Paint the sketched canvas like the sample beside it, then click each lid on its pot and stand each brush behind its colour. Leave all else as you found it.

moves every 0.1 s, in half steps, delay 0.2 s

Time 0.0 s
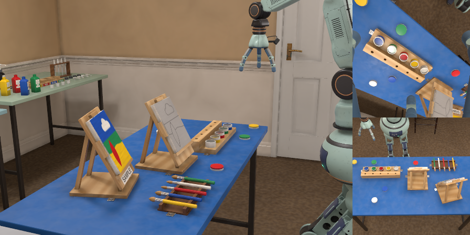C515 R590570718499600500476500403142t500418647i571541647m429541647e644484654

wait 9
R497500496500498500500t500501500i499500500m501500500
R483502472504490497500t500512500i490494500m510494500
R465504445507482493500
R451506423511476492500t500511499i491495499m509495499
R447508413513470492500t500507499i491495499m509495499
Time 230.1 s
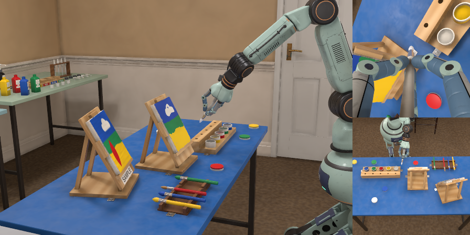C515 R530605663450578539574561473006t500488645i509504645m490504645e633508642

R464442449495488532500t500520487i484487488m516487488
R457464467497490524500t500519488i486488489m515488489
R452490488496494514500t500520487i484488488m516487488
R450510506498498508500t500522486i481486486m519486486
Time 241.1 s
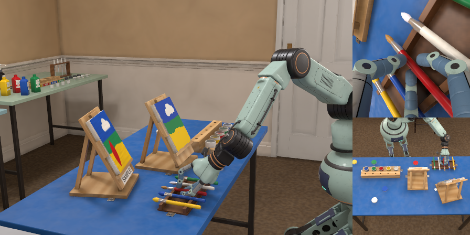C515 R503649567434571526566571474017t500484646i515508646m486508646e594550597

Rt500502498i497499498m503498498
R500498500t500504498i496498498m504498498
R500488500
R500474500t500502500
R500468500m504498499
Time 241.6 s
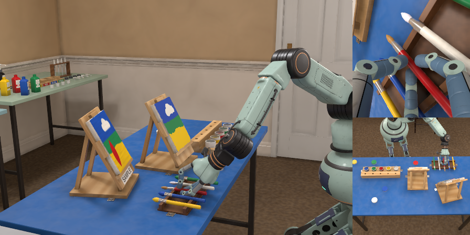C515 R503649567434571526566571474012t500486645i513507646m488507646e594550597

R500468500
R498466500
R500470500m504499498
R500482500i496499498
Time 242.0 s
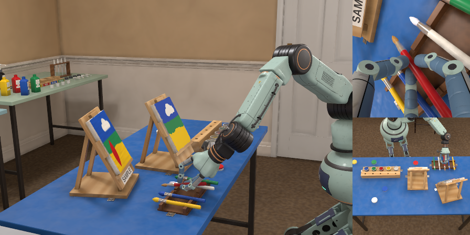C515 R503643567434571526566571474011t500488646i512507646m488506646e596547598

hold
hold
hold
hold
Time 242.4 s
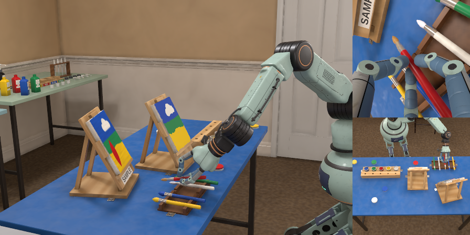C515 R503638567434571526566571474010t500488646i512506646m488506646e597545599

hold
Rm505500498
Ri495500499
hold
hold
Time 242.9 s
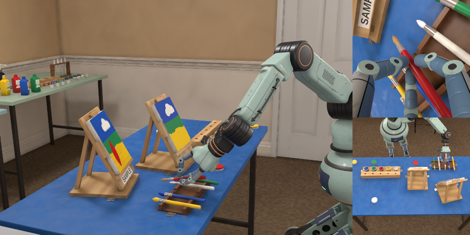C515 R503639567434571526566571474010t500488646i512506646m489507646e597545599

R501480528502510494500t500504498i493496496m506496496
R504462556502520490500t500505498i492495496m508495496
R509450578501526484500t500505498i491495495
R513448588501528480500m509496496
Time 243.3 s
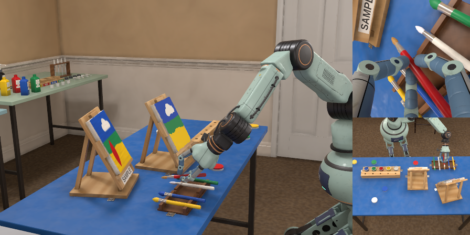C515 R504635573439573531566568470009t500489645i512506646m489506645e597542601

R519450593501528478500t500505498i490496495m510496495
R525454597499526478500
R531458599497526476500
R533460599495526476500i490497495
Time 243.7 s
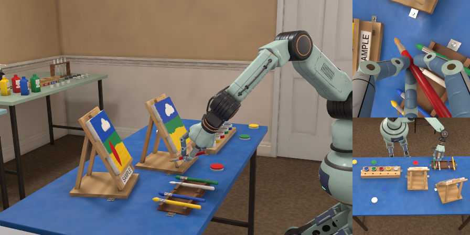C515 R508626590455580540568560458008t500490645i512506646m489506645e599537608

R537462597493524476500
R539464595493524476500
R541466595491524474500
R543468597489526474500
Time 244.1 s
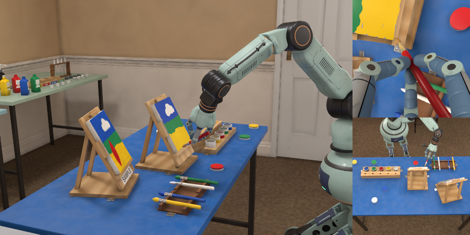C515 R516618611477588542569546443008t500490645i512506646m489506645e602529619

R545470596485526476500m511497495
R547472594483526477500
R549474594483524477500i489497495
R547478592481524479500
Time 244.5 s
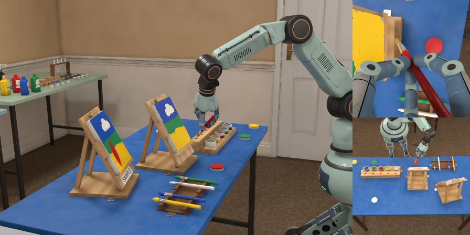C515 R526611631500594535563527428008t500490645i512506646m489506646e605524629

R547480588479526481500
R545484586477526483500
R541488585477526483500m511496494
R537492585475524485500
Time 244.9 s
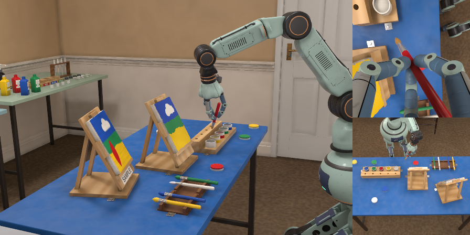C515 R537606650519596519551507414008t500490645i512506646m489506646e608521640

R533496581474524489500
R531500581474524491500
R527504583474524493500m511497494
R521508585472524495500
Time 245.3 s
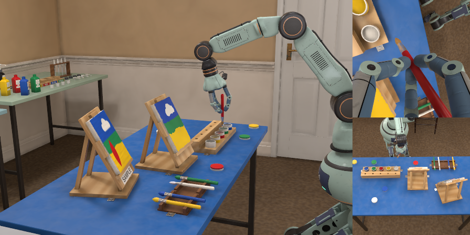C515 R545605667529596495534485407008t500490645i512506646m489506646e608521650

R517514589472524499500
R513520592472522501500t500503498
R507524598472522505500
R504530604472520509500
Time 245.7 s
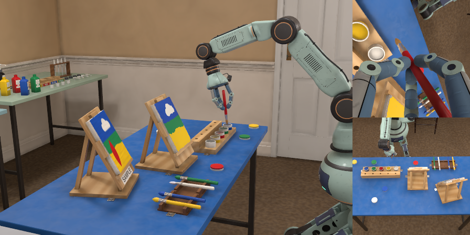C515 R550607688528590467516462409008t500490645i512506646m489506645e605528667

R502536604474518513500m512497494
R501538600478516515500i488497494
R499534584484512515500
R498528562490508512500
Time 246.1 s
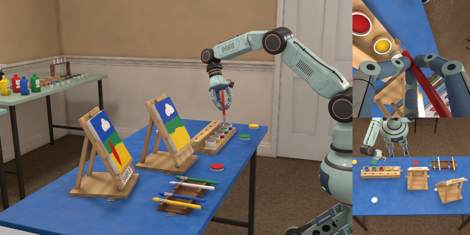C515 R550614709514584447508446416008t500490644i512506646m489506645e603541686

R499516534494504506500
Rt500503499
hold
hold
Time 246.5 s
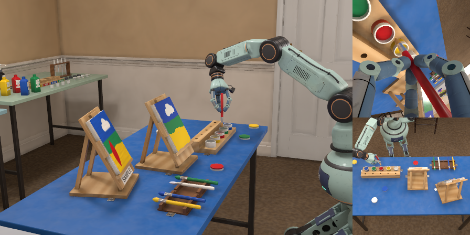C515 R550618718508581442508442419008t500490645i512506646m489506645e603548693

hold
R488520502504500498500t500502499i490499495m510498495
R478536503508500496500t500500499i492499497m508499497
R482538503506500496500t500499500i493500497m507499497
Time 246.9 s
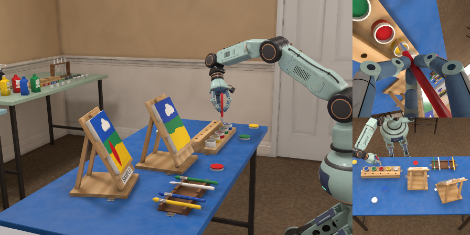C515 R549618718508582443508442419008t500490645i512506646m489506645e603548693

R492528500i494500498m506499498
R498520498502500500500t500499501
R500516498506500500500i495500498m505499498
R500510496518500503500t500501500i496498498m503498498
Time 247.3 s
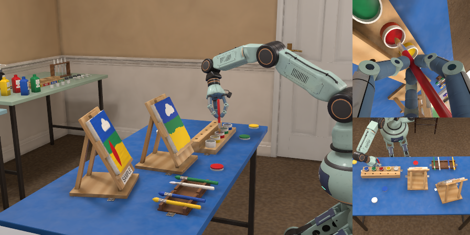C515 R546626718510583445506445417009t500489645i512507646m489507646e600553694

R502504496528500505500
R502502494534500507500i497497499
R502504494538498507500
R502504494538498507500m503499499
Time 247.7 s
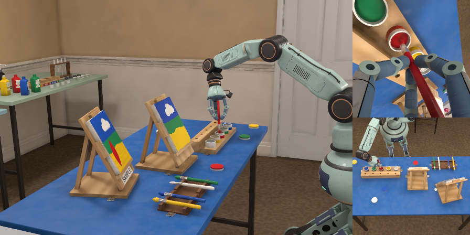C515 R546628718507592461508461408009t500489645i512507646m489506645e602543686

R500504492536500507500
R500504494530500505500i497499498
R500504496524500505500
R500508498
